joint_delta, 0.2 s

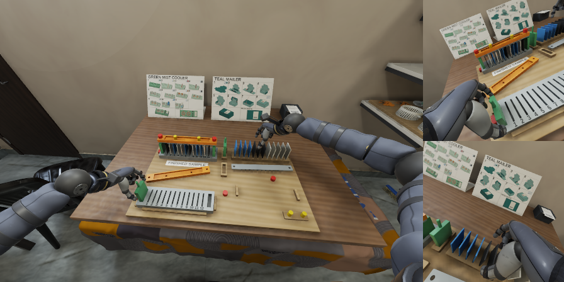R joints 75 60 -85 85 67 -43 55, 652 -341 940, 8 31 -95, 97 -26 0, 46, tips 15 5 124, 15 88 126, 6 44 75, -10 40 66, -21 39 60. L joints 36 59 -48 112 60 -52 35, 511 206 902, -8 -30 -95, -97 25 0, 46, tips 15 -4 124, 15 -88 126, 6 -43 70, -10 -40 61, -21 -40 56. Torso joints 717. Base. Head -10 41. Camera 134 -15 1437, 74 -13 -66, -18 -98 0

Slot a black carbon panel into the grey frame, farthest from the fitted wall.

R474475491459491541501499t500500500i500500500m500500500r499500500l500500500 L505503503506506493502501t500500500i500499500m500499503r500500501l500500502 B500500500
